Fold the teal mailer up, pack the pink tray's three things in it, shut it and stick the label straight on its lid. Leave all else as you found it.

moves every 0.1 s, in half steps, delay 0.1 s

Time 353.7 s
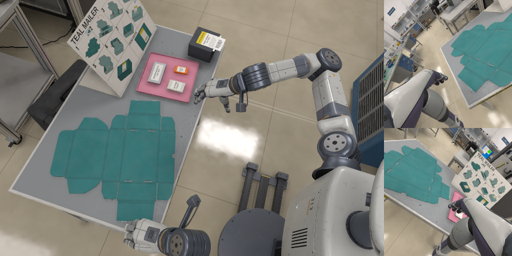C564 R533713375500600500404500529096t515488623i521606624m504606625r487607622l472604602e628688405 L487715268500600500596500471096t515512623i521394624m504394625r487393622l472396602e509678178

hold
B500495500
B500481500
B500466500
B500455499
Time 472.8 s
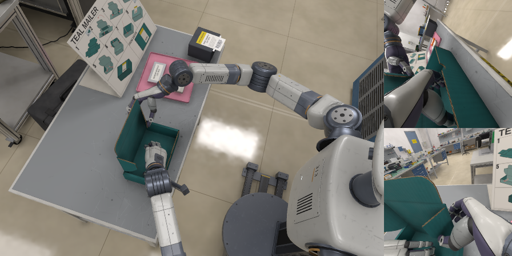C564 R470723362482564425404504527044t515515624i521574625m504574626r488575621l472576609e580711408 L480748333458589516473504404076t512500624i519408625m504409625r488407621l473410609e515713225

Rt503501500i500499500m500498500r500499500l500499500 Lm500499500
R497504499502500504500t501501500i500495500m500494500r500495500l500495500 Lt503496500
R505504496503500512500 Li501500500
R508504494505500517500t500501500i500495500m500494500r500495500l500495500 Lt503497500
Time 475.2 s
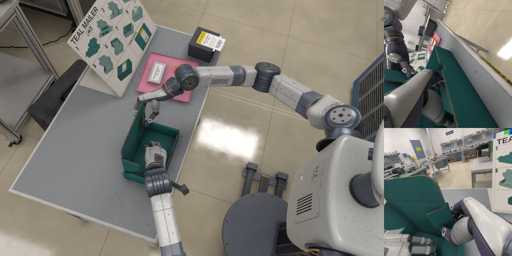C564 R473723363478564427404497526012t516532622i522559624m504559625r487559622l472558609e585713410 L480748333458589516473504404077t511500624i519408625m504408625r488407621l473409609e515713225

R507502553t499481501i500520500m501518499r500521498l500518500e513482516
R504502561502500499500t499486502i499513501m501513500r500512499
R503496559503500503500t500498501i499503500m500503500r501500499l501507499
R505478543512502502500t500504501
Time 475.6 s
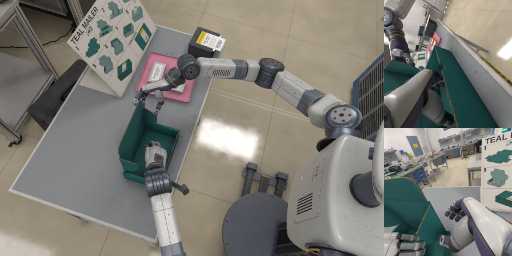C564 R475722374478565427404498527046t515515624i521576625m504576625r487577621l472576609e589711413 L480748333458589516473504404077t511500624i519408625m504408625r488407621l473409609e515713225

R509456520520502500500i500498500
R511432506530502498500
R513420501535504496500
R515412500538504497500
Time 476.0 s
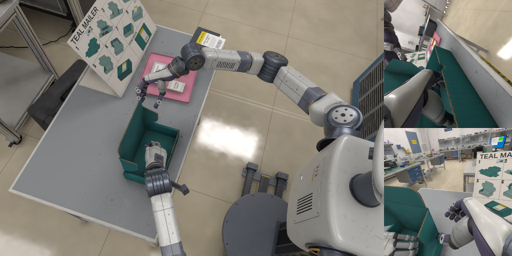C564 R478710377477577440404494528040t515519625i521574625m504575625r488575621l472577609e589702416 L480748333458589516473504404077t511500624i519408625m504408625r488407621l473409609e515713225

R516414496538504497500
R510420487536504498500
R504428472536504498500
R495442452538504497500
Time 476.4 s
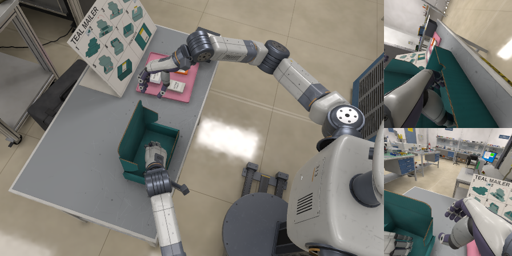C564 R481694375477590462405487529040t515519625i521574625m504575625r488575621l472577609e584691416 L480748333458589516473504404077t511500624i519408625m504408625r488407621l473409609e515713225

R490452435538504497500
R484460422538504497500e435442458
R481464424537504495500
R477470430533504497500
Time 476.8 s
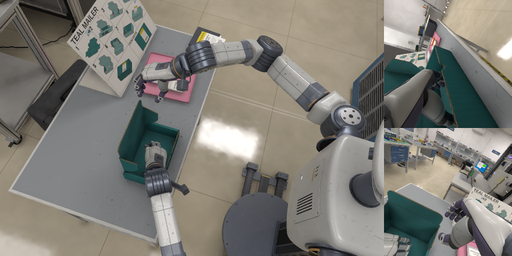C564 R480686364477596485406482528040t515519625i521574625m504575625r488575621l472577609e575683411 L480748333458589516473504404077t511500624i519408625m504408625r488407621l473409609e515713225

R471482443527504497500
R461498460523502499500
R458508477517502499500
R469510489
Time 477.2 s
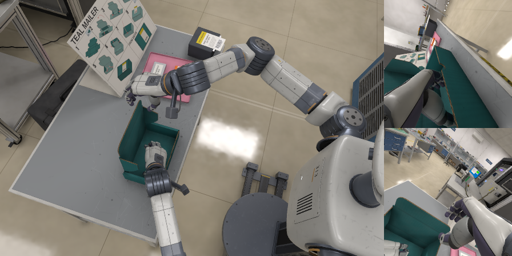C564 R474683354479598504406478526040t515519625i521574625m504575625r488575621l472577609e563675400 L480748333458589516473504404077t511500624i519408625m504408625r488407621l473409609e515713225

R484506498502500499500
hold
hold
R496504502500500500500
hold
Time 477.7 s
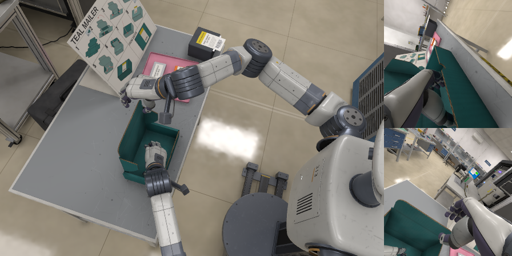C564 R472683353479598506406478526040t515519625i521574625m504575625r488575621l472577609e561674397 L480748333458589516473504404077t511500624i519408625m504408625r488407621l473409609e515713225

R494508502t500505500i500496501m500496501r500496500l500495500
R494522502502500504500
R494538502502500506500t500505500i500495500m500495500r500496500l500495500
R495546504501500508500t500505500i500493500m500494500r500496500l500495500
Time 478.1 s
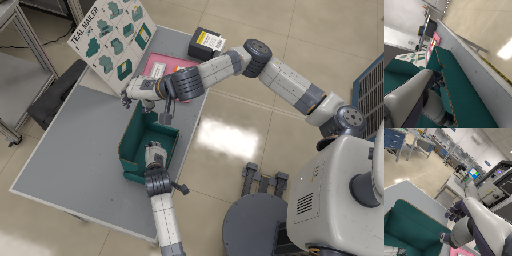C564 R472685353477597507406476526033t515523625i521571626m504572626r488572621l472572609e561676398 L480748333458589516473504404077t511500624i519408625m504408625r488407621l473409609e515713225

R495544504501500508500t500505500i500493500m500494500r500496500l500495500
R494528502t500505500i500494500m500495500r500496500l500495500
Rt500505500i500493500m500494500r500496500l500495500
R496504500t500505500i500493500m500494500r500496500l500495500
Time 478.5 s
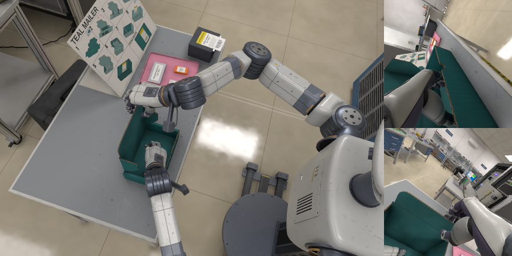C564 R471691353473596508408472526020t515529625i521563626m504565626r488567621l472567609e563680400 L480748333458589516473504404077t511500624i519408625m504408625r488407621l473409609e515713225

Rt500505500i500493500m500494500r500496500l500495500
R496504502t500505499i500493499m500494499r500496500l500495500
Rt500505499i500493499m500494499r500496500l500495500
Rt500505500m500495500r500496500l500495500
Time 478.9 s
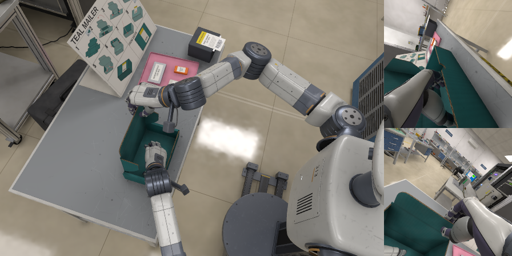C564 R472691353473596508408472526006t515535624i521555626m504557625r488562621l472560609e563680400 L480748333458589516473504404077t511500624i519408625m504408625r488407621l473409609e515713225

R496504502501502502500i500499500m500495500r500496500l500495500
R503506501504502514500t500499500i500499500m500501500r500494500l500493500e510502513
R508510499508500525500t501512495i499491497m501498498r500489500l501494500
R510512498510500533500t503524488i499484493m501494496
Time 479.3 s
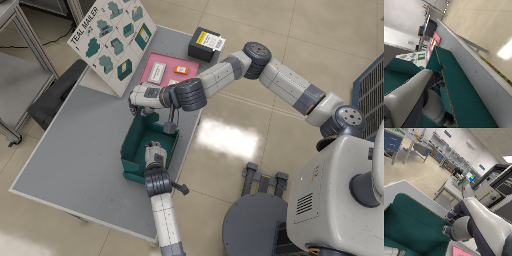C564 R472691353467594510410466526002t515537624i521553626m504554625r488556621l472553609e565681402 L480748333458589516473504404077t511500624i519408625m504408625r488407621l473409609e515713225

R508514499510500535500t504532483i498480490m501491495r500494498
R506516499509500537500t504530484m500493496r501493497
R506518498511500537500m500493497r501492496l500499500
R504522498511500537500r502493497
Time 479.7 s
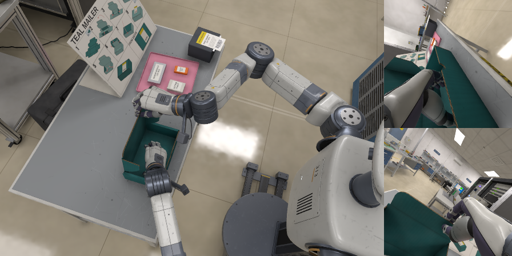C564 R474692353445582516421443522000t516540623i522552625m504553624r487553623l473550609e569687406 L480748333458589516473504404077t511500624i519408625m504408625r488407621l473409609e515713225

R502526499511500537500t504529486r502492496
R498530501509500537500i497480490e518542507
R496536502509500535500e518542506
R493544503510500533500e515550500
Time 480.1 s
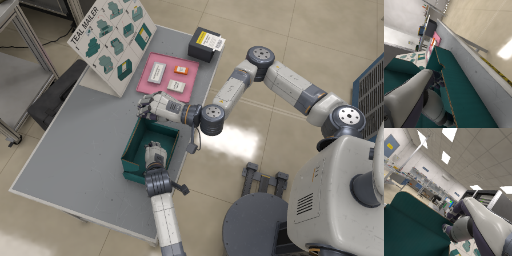C564 R475693352426564521439423517000t516541623i522552626m504553625r488554623l473550609e572695408 L480748333458589516473504404077t511500624i519408625m504408625r488407621l473409609e515713225

R489552505509502531500e511552495
R483560505509502531500e509556490
R479564507507500532500e507554486
R477566508507500532500e504552483
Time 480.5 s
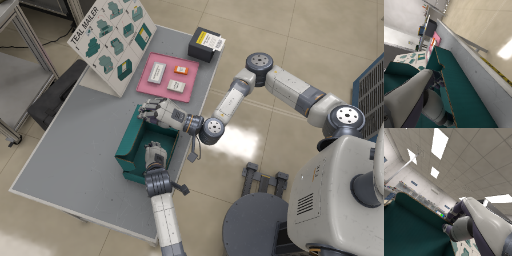C564 R474699353413543525459410511000t516541623i521552626m504553624r488553622l473549609e574704406 L480748333458589516473504404077t511500624i519408625m504408625r488407621l473409609e515713225

R479560507507500527500
R483544505505500517500r501495497
hold
hold
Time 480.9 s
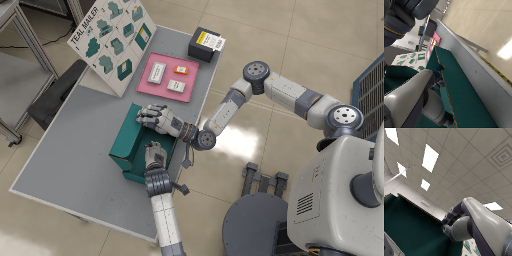C564 R472705353407525526476403506000t516539624i521552625m504553624r488552621l473549609e575710404 L480748333458589516473504404077t511500624i519408625m504408625r488407621l473409609e515713225

R492518501497502493500t503529486i498481491r500496498
R498508501495502483500t501515494i499490496m500496498r500498499
R506496499492500471500t500499500i500501500m500500499r501500500
R512484497490500465500t500498500i500502500m500502500r500502500l500503500
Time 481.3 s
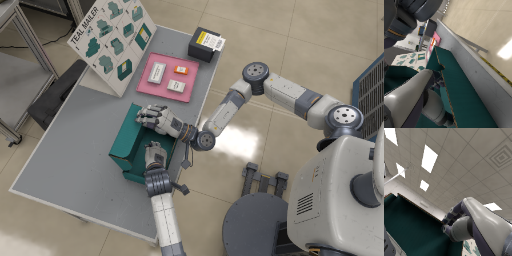C564 R472704353407527527474404508000t516539624i521552626m504554624r488552621l473549609e575709404 L480748333458589516473504404077t511500624i519408625m504408625r488407621l473409609e515713225

R512476497489500463500t500496500i500504500m500504501r500504500l500505500
R512474497490500465500t500489500i500513500m500512501r500510500l500517500e494454511
R514474496491500469500t500480500i500524499m500518500r500519500l499523501e493456509
R525470492494500475500t500484500i499521498m500514500r500517501
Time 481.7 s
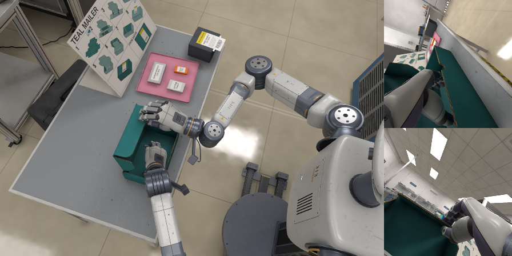C564 R477700352417551523451414514016t516531624i521562626m504562625r488560621l472560610e574701408 L480748333458589516473504404077t511500624i519408625m504408625r488407621l473409609e515713225

R537464489495500478500i500511499m500511500r500511500l501511500
R541462489497500484500i500502500r500506500l501507499
R535468491497500488500i500498501
R519484494
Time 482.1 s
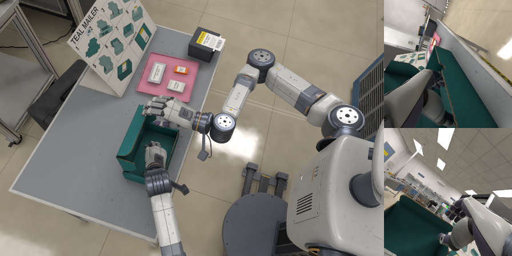C564 R484694350424562522441421516044t515518624i521578625m504575625r488574622l473576610e574696409 L480748333458589516473504404077t511500624i519408625m504408625r488407621l473409609e515713225

hold
R496502502
hold
hold
hold
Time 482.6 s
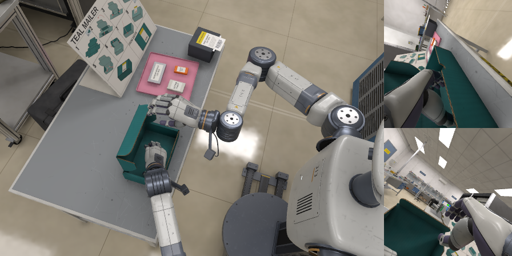C564 R487691349426564521439423517044t515517624i521576625m504576625r488576622l473579609e574695409 L480748333458589516473504404077t511500624i519408625m504408625r488407621l473409609e515713225

R512508519499498492500t500494500i500506500m500506500r500507500l500506500 L497500497
R532512539496496484500t500485500i500515500m500515500r500515500l500514499e549484538 L498474496t504499501i502499501m500498500r500499500l499495498
R556516561494492476500e583474558 L510438498499502498500t504503500i502497500m500496500r500497500l499494498
R575516575492490471500e611470566 L526408495t502505500i501495500m500495500r500496500l499494497
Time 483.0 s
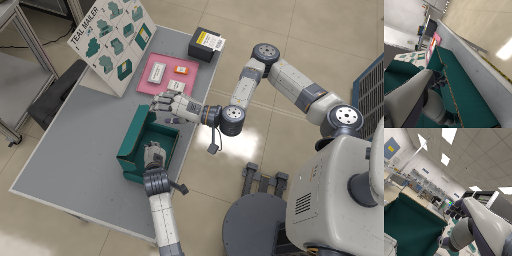C564 R491693354430569519433428517063t515508624i521586626m504586625r488587622l472590609e578694412 L479745332459590515473504404077t514499625i521407625m504407625r488406621l473408608e514712225

R581522583492490466500e628470565 L538402486r500496500l499495498
R565528587492490466500e625470549 L534410479499500498500r500498500
R530538592493492468500 L520434459498500494500t500501500
R496546597494496470500 L506452437496500491500
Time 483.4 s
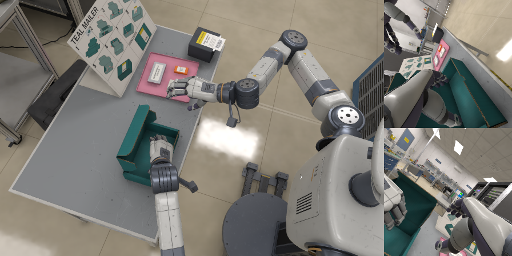C564 R506699372448585510417447515074t515502624i521591625m504591625r488591622l473591608e606687426 L486725328460590515473504404086t515504624i521402625m504403625r488402621l472403606e512703221

R470552599495500472500 L497464410496500486500
R456554597495502474500 L489464398495498483500
R451558599494502476500 L480462396497492482500
R451558599494502476500 L471460406498484481500
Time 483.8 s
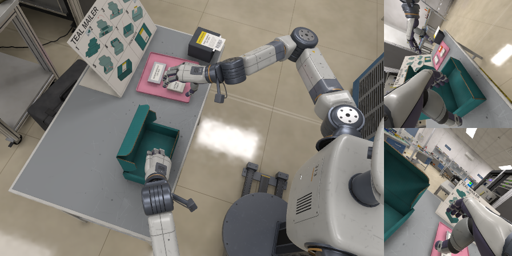C564 R499710392465593506408464517074t515502624i521591625m504591625r488591622l473591608e610687427 L485718309469594512475504403086t515504624i521402625m504403625r488402621l472402606e515699207

R452556601497502477500 L464460426502474480500
R451556599497502477500 L459460444505468481500
R452560601496504476500e451500488 L457462451506464482500
R451558599496504476500 L456462453504464483500e506478478
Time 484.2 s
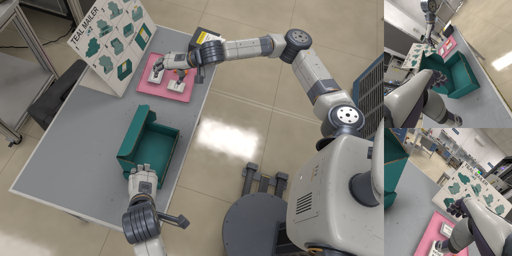C564 R490722412481598503404480519074t515502624i521591625m504591625r488591622l473591608e603688425 L478710296479597509496509400086t515504624i521402625m504403625r488402621l472402606e517695200

R451556599497502477500 L456462453504464483500e505474481
R452554596497502477500 L456460453504464483500
R461548582497502482500 L458462453504464483500
R469534561498502486500 L459462454505464485500
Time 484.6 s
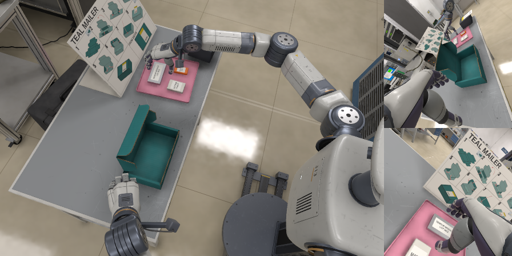C564 R481733430496600500402496521074t515502624i521591625m504591625r488591622l473591608e589689419 L470702286489599508522510403086t515504624i521402625m504403625r488402621l472402606e518690196

R484520535 L462466457505468487500
L467470462505472487500
L481482476503484492500
L492492492
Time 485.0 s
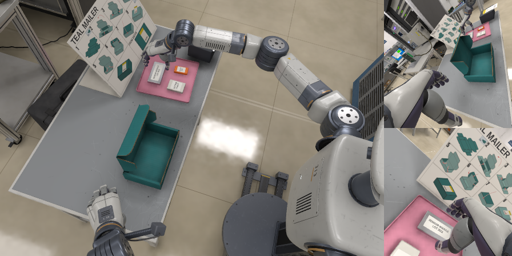C564 R479735435499600500402499521074t515502624i521591625m504591625r488591622l473591608e585689417 L464696279496599510540511409086t515504624i521402625m504403625r488402621l472402606e518688195

hold
hold
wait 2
L502500499
R502498499 L504498498
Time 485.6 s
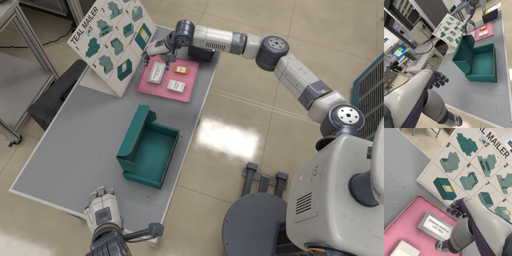C564 R479735435499600500402499521074t515502624i521591625m504591625r488591622l473591608e585689417 L463696279496599510540511409086t515504624i521402625m504403625r488402621l472402606e518688195

R504496498 L506498498
hold
hold
L500500500
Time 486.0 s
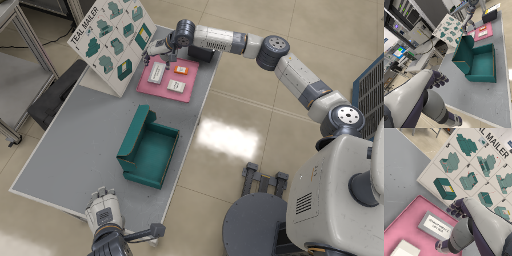C564 R480735434499600500402499521074t515502624i521591625m504591625r488591622l473591608e585689417 L464696279496599510540511409086t515504624i521402625m504403625r488402621l472402606e519688194

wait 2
R500508500
R500524500
R501540502
R501548502
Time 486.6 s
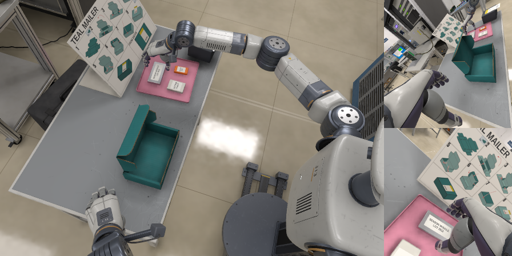C564 R480737434499600500402499521074t515502624i521591625m504591625r488591622l473591608e585691417 L464696279496599510540511409086t515504624i521402625m504403625r488402621l472402606e519688194

R501548502
R500542500
R500528500
hold
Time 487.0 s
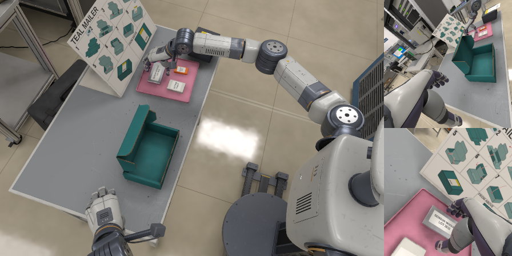C564 R480746435499600500402499521074t515502624i521591625m504591625r488591622l473591608e585694416 L464696279496599510540511409086t515504624i521402625m504403625r488402621l472402606e519688194

hold
hold
Rt500507500i500495500m500495500r500495500l500495501
hold
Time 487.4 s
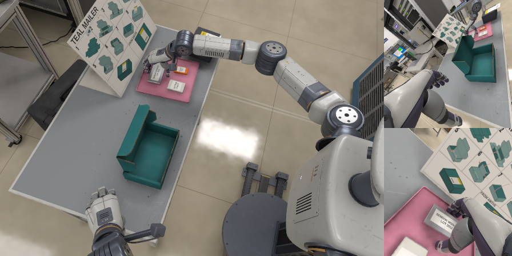C564 R480747435499600500402499521071t515504624i521590625m504590625r488590622l473590609e585695416 L464696279496599510540511409086t515504624i521402625m504403625r488402621l472402606e519688194

Rt500507500i500495500m500495500r500495500l499496500
Rt500506500i500495500m500495500r500495500l499501499
Rt500506500i500495500m500495500r500495500
Ri500495500m500495500r500495500l499503498
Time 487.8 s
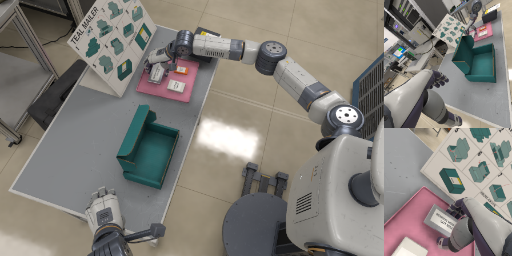C564 R480747435499600500402499521056t516512624i521583625m504583625r488583622l473583611e585694416 L464696279496599510540511409086t515504624i521402625m504403625r488402621l472402606e519688194

Rt499504500i500495500m500495500r500495500l499503498
Rt499500500i500499500m500500501r500495500l499502498
Rt500505500i500499500r499500500l499496498
Rt500510500i500497500m500499500r499500500
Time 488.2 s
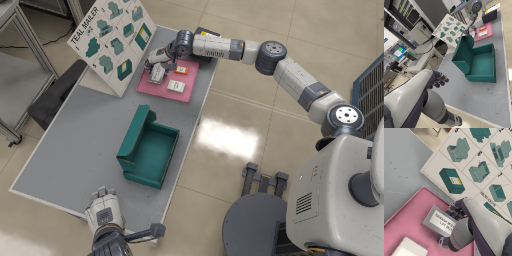C564 R480747435499600500402499521054t515512624i521581625m504582626r488580622l473582610e585694416 L464696279496599510540511409086t515504624i521402625m504403625r488402621l472402606e519688194

Rt501514499i500495500m500497499r500499500
Rt500511499
Rt500512498i500492499m500496499l500499500
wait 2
Rt500512499
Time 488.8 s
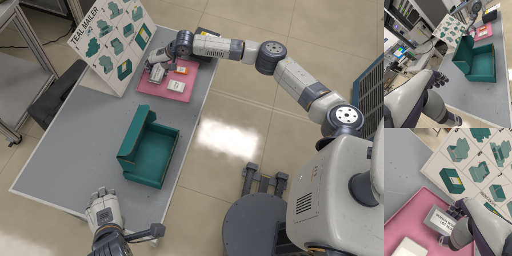C564 R480747435499600500402499521052t516514624i521581625m504581625r487581622l472578609e585694416 L464696279496599510540511409086t515504624i521402625m504403625r488402621l472402606e519688194

R500496500
R500476500
R499452498
R503434492
R510432478
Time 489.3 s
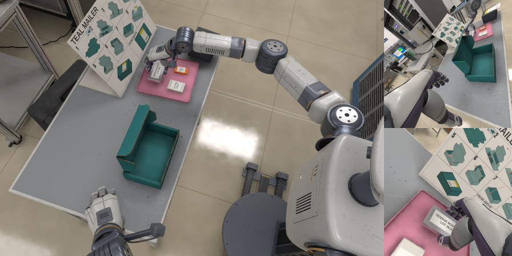C564 R480740434499600500402499521052t516514624i521581625m504581625r487581622l472578609e586692417 L464696279496599510540511409086t515504624i521402625m504403625r488402621l472402606e519688194

R524448455e530472520
R538466432499502498500
R548482412
R551484400500502500500
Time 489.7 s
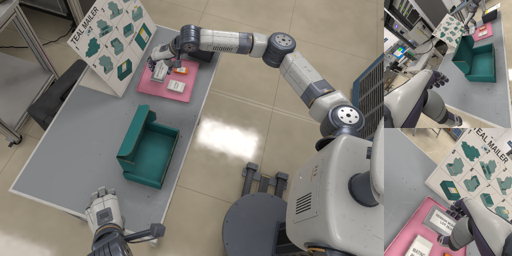C564 R487732422500600500402499522052t516514624i521581625m504581625r487581622l472578609e593688421 L464696279496599510540511409086t515504624i521402625m504403625r488402621l472402606e519688194

R551488396500502500500
R552488398
R552488398499502498500
R554486397499504498500
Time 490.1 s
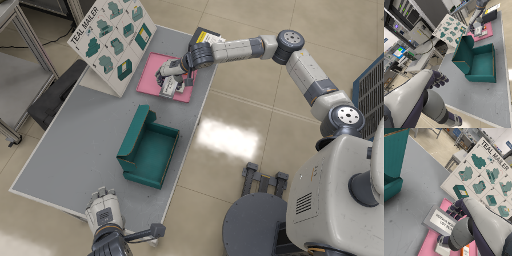C564 R496729404499600501403499523052t516514624i521581625m504581625r487581622l472578609e599687423 L464696279496599510540511409086t515504624i521402625m504403625r488402621l472402606e519688194

R553486395e503492501
R551486396e496490500
R547488395497502499500e482494494
R536490396e464500487
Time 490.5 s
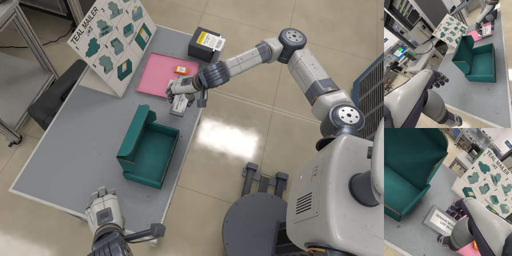C564 R508727381499600501403499526052t516514624i521581625m504581625r487581622l472578609e599686424 L464696279496599510540511409086t515504624i521402625m504403625r488402621l472402606e519688194

R509494392500502500500e438502476
R484500390e412502461
R467504390
R460506395499500498500
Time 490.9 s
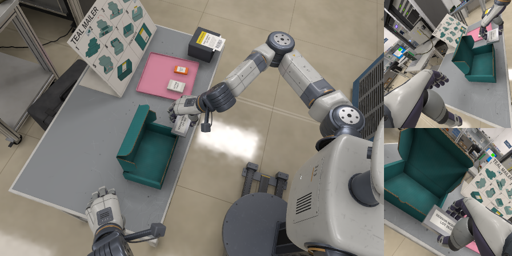C564 R506726359499600501404499527052t516514624i521581625m504581625r487581622l472578609e584687417 L464696279496599510540511409086t515504624i521402625m504403625r488402621l472402606e519688194

R456504408
R451506425
R436510456
R422514481e457500460
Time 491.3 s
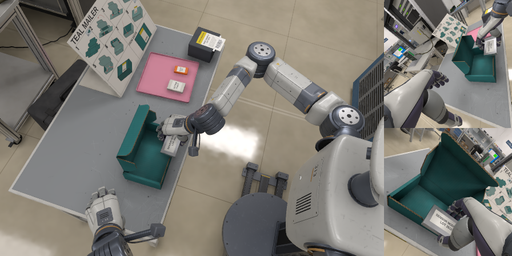C564 R496728344500600500404500527052t516514624i521581625m504581625r487581622l472578609e568688405 L464696279496599510540511409086t515504624i521402625m504403625r488402621l472402606e519688194

R424514495
R439510500
R468506501
L500500500500498500500
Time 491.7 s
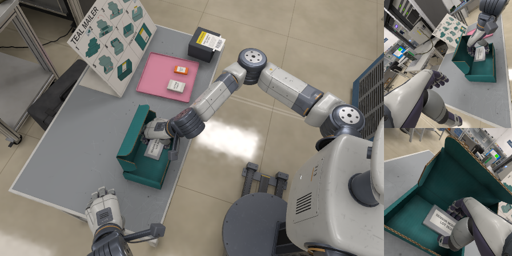C564 R484730343500600500404500527052t516514624i521581625m504581625r487581622l472578609e563688400 L464696279496599510540511409086t515504624i521402625m504403625r488402621l472402606e519688194

R499498503
hold
Rt499512498i500494500m500497500r501498499
R500510500
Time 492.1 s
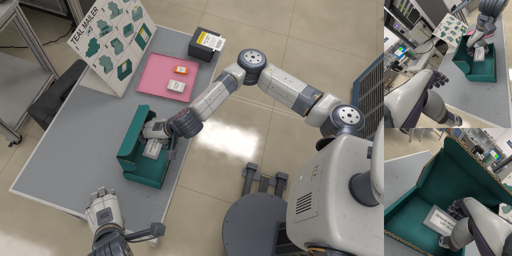C564 R484730344500600500404500527052t515514624i521581625m504581625r488581622l472578609e563689400 L464696279495599510541511409086t515504624i521402625m504403625r488402621l472402606e519688194

R502526499
R502546499
R500560500
R500562500
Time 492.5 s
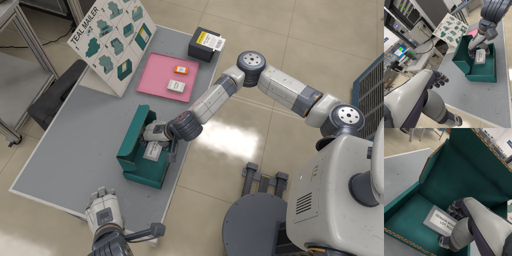C564 R484738344500600500404500527052t515514624i521581626m504581626r488581621l472578609e564693400 L464696279495599510541511409086t515504624i521402625m504403625r488402621l472402606e519688194

R501550497e501518497
R501536497
R500528500 L502498499
R500520500
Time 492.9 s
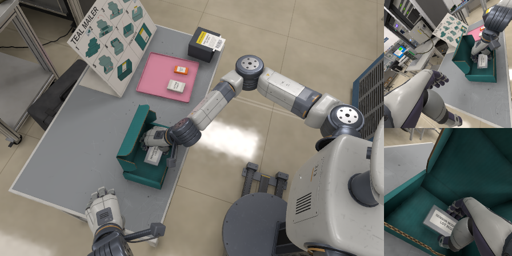C564 R484746343500600500404500527052t515514624i521581626m504581626r488581621l472578609e564696399 L464696279495599510541511409086t515504624i521402625m504403625r488402621l472402606e519688194

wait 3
Rt500509500i500495500m500498500r500499500
R501504502t500502500i500499500m500499500
Rt500499500i500501500m500501500r500501500l500501500
Rt500497500i500504500m500504500r500504500l500504500
Rt500494500i500506500m500506500r500506500l500507500
